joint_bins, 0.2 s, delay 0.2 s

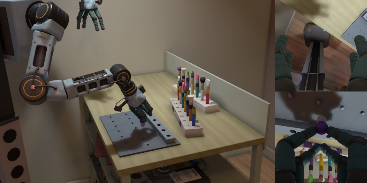R joints -39 7 45 125 37 -70 -103, 271 -493 78, 44 -15 -88, 31 95 0, 15, tips 19 -15 130, 19 17 131, -19 4 131, -19 -7 131. L joints 108 3 -86 83 -73 97 -9, 406 -70 390, 0 0 -100, 0 -100 0, 112, tips 19 66 131, 19 -66 131, -19 -66 131, -19 66 131. Torso joints 791. Base. Camera -635 -1209 610, 72 60 -35, 62 -78 -5

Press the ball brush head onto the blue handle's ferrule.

145 152 132 108 134 118 133 1 128 128 128 128 128 128 128 128 128 128 128 128 128 128 128 129 128 128 128 255 128 128 128 128 128 128 128 128 128 128 128 128 128 128 128 128
